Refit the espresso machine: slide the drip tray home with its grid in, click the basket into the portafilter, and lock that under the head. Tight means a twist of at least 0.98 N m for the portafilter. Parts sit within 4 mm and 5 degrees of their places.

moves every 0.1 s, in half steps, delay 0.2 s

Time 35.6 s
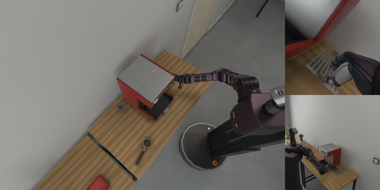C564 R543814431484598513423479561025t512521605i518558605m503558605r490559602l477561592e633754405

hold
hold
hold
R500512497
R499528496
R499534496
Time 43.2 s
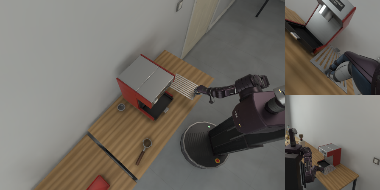C564 R589795391476596516420471553000t512532605i518543606m503543606r490543603l477539592e684744386

B470472561
B475477551
B482483537
Rt507543469m501484490 B490491521
hold
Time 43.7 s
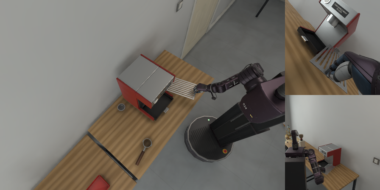C564 R588795394473596510410471533000t512532605i518543606m503543606r490543603l477539592e681745409

hold
hold
hold
hold
R500500500
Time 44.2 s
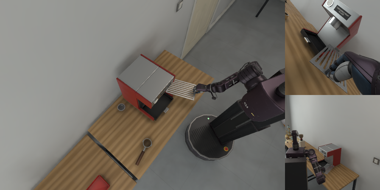C564 R587795393472596509409471530000t512532605i518543606m504543606r490543603l477539592e680745412

hold
hold
hold
hold
R489498497501492501500
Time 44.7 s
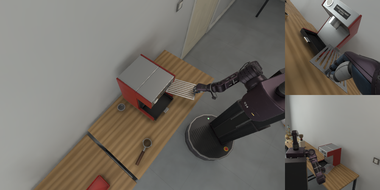C564 R588795393472596509409471530000t512532605i518543606m504543606r490543603l477539592e680745412

R477498497500484500500
R463498497499474499500
R453498496499468499500
R451496496500464497500
R452498494500464497500
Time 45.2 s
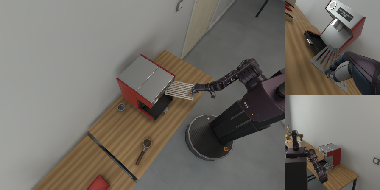C564 R583795393473596505406472520000t513532605i518543606m504543606r490543603l477539592e674743420

R452498494499464499500
R451496496499464499500
R449496494499464499500
R449498494499464499500
R449498494499464499500
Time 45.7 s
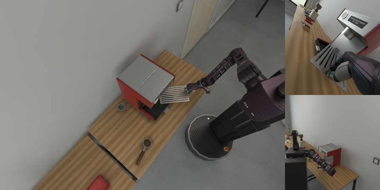C564 R570795392476597495404475487000t513532605i518543606m504543606r490543603l477539592e652734437

R449496494499464499500
R450496493499464499500
R452498494499464499500
R456498496499468499500m501483489r501491496
R462498493499472499500
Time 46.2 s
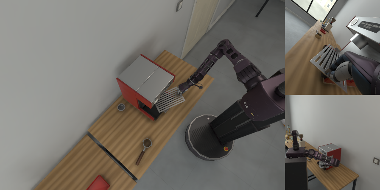C564 R557795390482597487413478456000t513532605i518543606m504543606r490543603l477539592e627720443

R466496494497474500500
R472496497497480500500
R476496499500484500500m502484489r503490495
R476496499500486500500
R477496497497484500500
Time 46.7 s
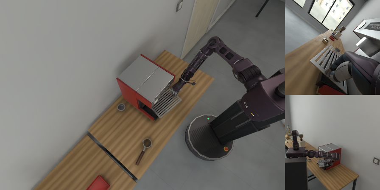C564 R547795390488598481426479436000t512532605i518543606m503543606r488543603l477539592e608711441

R469506506499486499500
R453524524500490500500r501492496
R448532533
R456530530499498501500
R470520521
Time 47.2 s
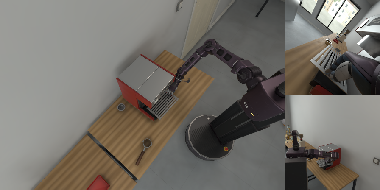C564 R539797393492598480435480427000t513532605i518543606m503543606r490543603l477539592e601714437

R487508510
hold
hold
hold
R500496497
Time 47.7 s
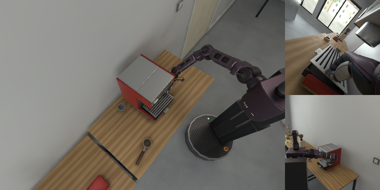C564 R532803398493598480436480426000t513532605i518543606m503543606r489543603l477539592e598721433

hold
R500498497499498501500
R500500500496494501500
R499504501496494501500
R499508501499496501500
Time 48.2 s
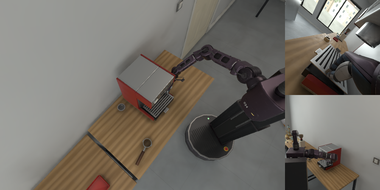C564 R532803398493598479436479426000t513532605i518543606m503543606r489543603l477539592e598721433

R500510497
R501510496
R500508497
R497504494
R496500493t506543470
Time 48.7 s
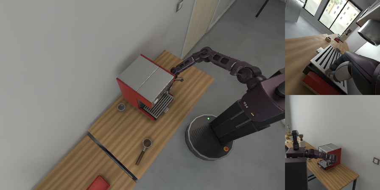C564 R532806398493597478438479424000t513532605i518543606m503543606r489543603l477539592e597725431

R496500493497500503500
R497502494
R500508497496500504500
R501510499494500506500
R504512499494500506500
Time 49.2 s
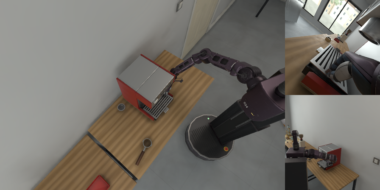C564 R531807397493597477439478424000t512532605i518543606m503543606r489543603l477539592e596727430

R501508501494500506500
R499502501497500503500
R497498503
R497498503501500504500
R500500500503500506500
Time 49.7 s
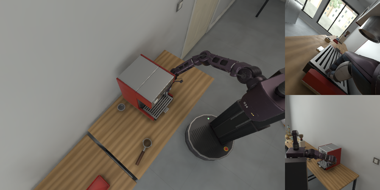C564 R530810398490596474439473425000t512532605i518543606m503543606r489543603l477539592e597731428

R503500497506500506500
R506500497506500506500
Rm502483488r501491495
hold
hold
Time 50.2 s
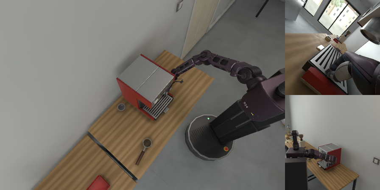C564 R530810398486597478440474424000t512532605i518543606m503543606r489543603l477539592e597730429

hold
Rr503490495
R501500499
R501498499
hold
Rr505489495
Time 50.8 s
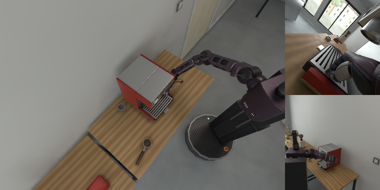C564 R530810398487597478440475424000t512532605i518543606m504543606r487542603l477539592e597730429

hold
hold
Rr500492495
hold
hold
R501498499500500500500t505541474i497476486m501485490r500493496
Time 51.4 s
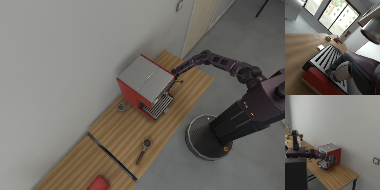C564 R530810398487597478440475424000t513532605i518543606m504543606r492543603l477539592e598730429

Rt501520492i498488495m500493496r500497498
Rt500499500i500501500m500501500r501500500
Rt501497500i501503500m500503500r501502500l500503500
Rt501495500i502505500m501504500r501504500l500504500
Rt501492500i501510500m500510500r500509500l499512500
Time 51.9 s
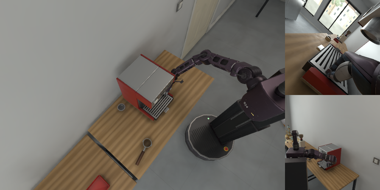C564 R530810398487597479440475424000t511531605i515544606m503544606r490544603l477539592e597729429

Ri500508500m500508500r499508500
Rt501492500l500511500
Ri500501500r499502499l500506500
R503486500t501493501m500500499l501503500
R501466499500502500500t500493502
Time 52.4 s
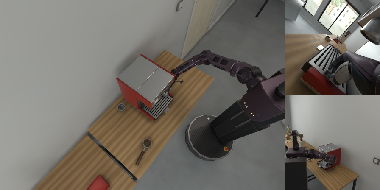C564 R530810398487597478440474424013t512528604i518553606m503553606r491553603l476551592e597730429

R503452486499510504500t500497501r499500500
R507448467494520508500t500503500
R516466442493526510500t500505500
R521494417493530510500
R525514401494532511500
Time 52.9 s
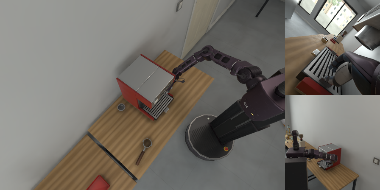C564 R531801395482596478435471429019t513522605i518553606m503553605r489553602l477554592e601723434

R527522400494532511500
R524522402494532514500
R521524402494532514500
R518536411494530511500e566614405
R514552421496526510500e561600388
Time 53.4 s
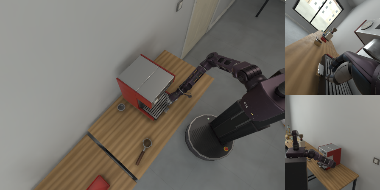C564 R537804370466592479422461452015t513526605i518553606m503553605r489553602l477554592e616743429

R506556446497518508500e547574400
R500556472e528546426
R499536490499502501500
R500516497
hold
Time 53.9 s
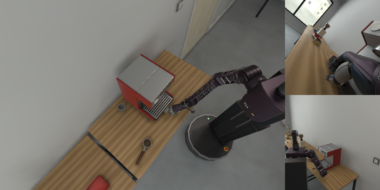C564 R539816354456588484417453469015t513526605i518553606m503553605r489553602l477554592e630766404

hold
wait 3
R500498500
hold
hold
R490500507
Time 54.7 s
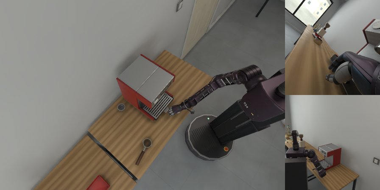C564 R539818354456588484417453470015t513526605i518553606m503553605r489553602l477554592e630767402

R479500518
R473498521501500499500
R472498523
R477500517l497502500
R484500510
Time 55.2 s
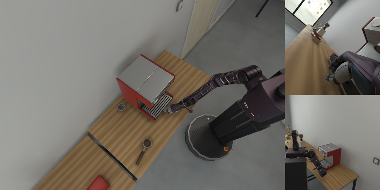C564 R536818357456588484417453470015t513526605i518553606m503553605r489553602l479553592e627766404

R489500508l495503501
R490500507l494505501
R503498497
R518490484l491507502
R534474469l494504501
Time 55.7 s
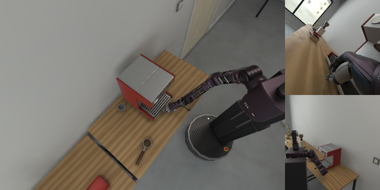C564 R532817360456588484417453469015t513526605i518553606m503553605r490552602l482551590e624765406

R542456460l499499500
R541452465l502497500
R530458473
R516476484
hold
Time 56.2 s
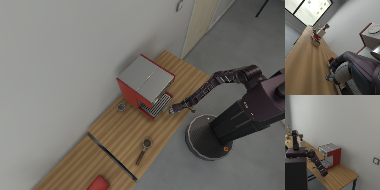C564 R540810353456589485417453470015t513526605i518553606m503553605r489553602l476556592e629765408

hold
hold
hold
B503502499
B509505497
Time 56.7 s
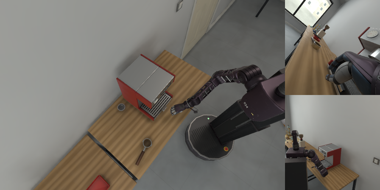C564 R542807352456589484417453470015t513526605i518553606m503553605r489553602l477555592e630764409

B515509494
B521512492
B527515491
B533518489
B538521486
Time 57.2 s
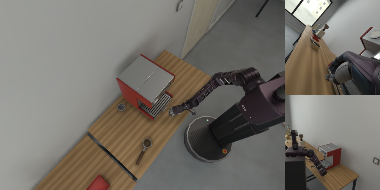C564 R537807348456588485416453471015t513526605i518553606m503553605r489553602l477555592e627764404

B543524484
B547527483
B551529482
B554530480
B557532479
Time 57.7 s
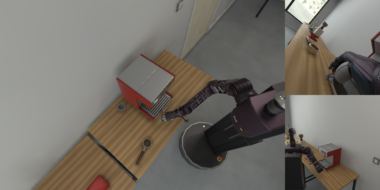C564 R521807335455588488415453476015t513526605i518553606m503553605r489553602l477555592e615764388

B560533479
B562534478
B562535478
B563535477
B564535477
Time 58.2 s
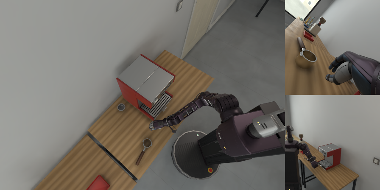C564 R496807320454588491413453483015t513526605i518553606m503553605r489553602l477555592e594764365

B564535477
B561534478
B559533479
B557532480
B554530481
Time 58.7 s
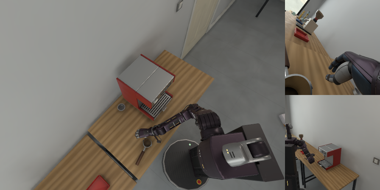C564 R469807306454589495412454490015t513526605i518553606m503553605r489553602l477555592e571764342

B550528481
B545525483
B541523485
B537521487
B531518489
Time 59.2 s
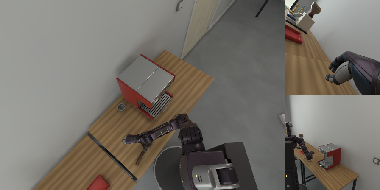C564 R446807296454589499412454496015t513526605i518553606m503553605r489553602l477555592e550764325

B525514491
B519511493
B513508495
B507504497
hold
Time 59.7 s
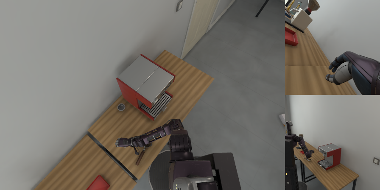C564 R434807291454589500411454500015t513526605i518553606m503553605r489553602l477555592e538764316

hold
hold
hold
hold
hold
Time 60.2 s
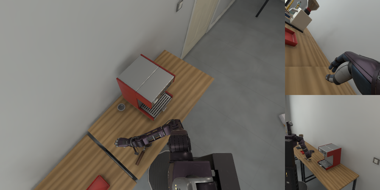C564 R434807292453588500412453500015t513526605i518553606m503553605r489553602l477555592e536764315

hold
hold
R499500516500508497500t500489500i500511500m500511501r500511500l500510500
R496500538499516493500t500477500i500523500m500521501r500522500l498522499
R494502559496526490500t500467499i500532499m500529501r500532500l499526496
R494502574496532487500m500523500r500525500l500520495
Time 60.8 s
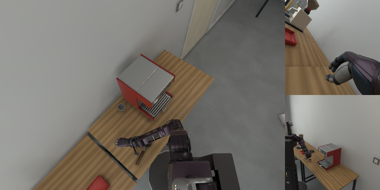C564 R434807293454589501411454502018t513524605i518555606m503555605r489555602l477556592e536764315

R493502581497536486500i500513498m500516499l501512495
R492502582497536486500
R492502582496536487500
R493502581496536487500e473494513
R494500582496536487500e469492514
